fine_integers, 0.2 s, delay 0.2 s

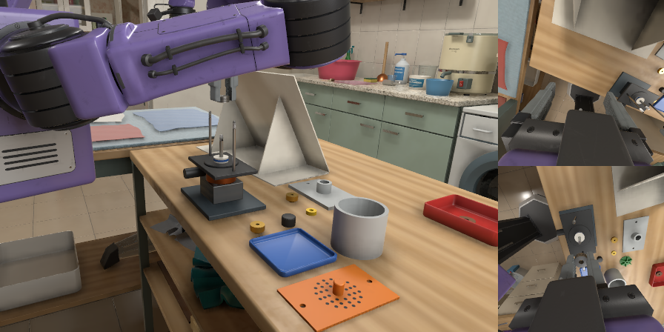R 409 -122 233, 0 -1 -100, 97 -24 0, 24. L 490 146 259, 0 0 -100, 0 -100 0, 94. Base. Camera -65 -711 328, 65 70 -31, 74 -68 2
40864,-12178,23324,24702,19313,-71,2366,49007,14611,25902,-31414,-1,-5,9400,0,0,0

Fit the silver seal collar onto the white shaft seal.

40700,-11713,22152,24754,19346,-15,1385,49025,14529,25908,-31412,0,-3,9400,4,3,-1
